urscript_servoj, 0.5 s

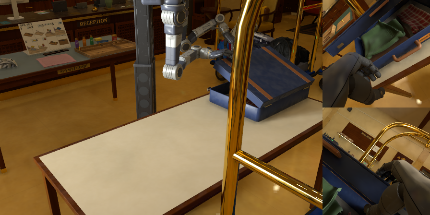R joints -53 2 -13 91 -86 -87 87, 422 -14 238, 72 -27 -65, 60 -23 76, 62, tips 15 8 124, 21 85 125, 4 85 125, -12 85 121, -28 87 109. L joints 69 22 -42 101 49 -97 -53, 422 309 211, 0 0 -100, -75 67 0, 22, tips 15 -28 125, 21 -65 126, 4 -65 126, -12 -66 122, -28 -68 109. Torso joints 732. Base. Camera 238 -1960 866, -12 89 -43, 99 12 -2
servoj([-0.9324, 0.0269, -0.2182, 1.5927, -1.5075, -1.5117, 1.5217]) # right
rq_move(92) # right
set_thumb([0.015, 0.008, 0.124]) # right
set_index([0.021, 0.085, 0.125]) # right
set_middle([0.004, 0.085, 0.125]) # right
set_ring([-0.012, 0.085, 0.121]) # right
set_little([-0.028, 0.087, 0.109]) # right
servoj([1.2023, 0.3766, -0.7349, 1.7652, 0.8530, -1.6874, -0.9334]) # left
rq_move(197) # left
set_thumb([0.015, -0.028, 0.125]) # left
set_index([0.021, -0.065, 0.126]) # left
set_middle([0.004, -0.065, 0.126]) # left
set_ring([-0.012, -0.066, 0.122]) # left
set_little([-0.028, -0.068, 0.109]) # left
set_torso([0.732])
set_base([0.000, 0.000, 0.0000])

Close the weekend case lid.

servoj([-0.9567, 0.0092, -0.2530, 1.3811, -1.6114, -1.5286, 1.7517]) # right
rq_move(98) # right
set_thumb([0.013, 0.010, 0.124]) # right
set_index([0.021, 0.084, 0.125]) # right
set_middle([0.004, 0.084, 0.125]) # right
set_ring([-0.013, 0.085, 0.121]) # right
set_little([-0.027, 0.087, 0.109]) # right
rq_move(196) # left
set_middle([0.004, -0.066, 0.126]) # left
set_base([0.000, 0.000, -0.0001])
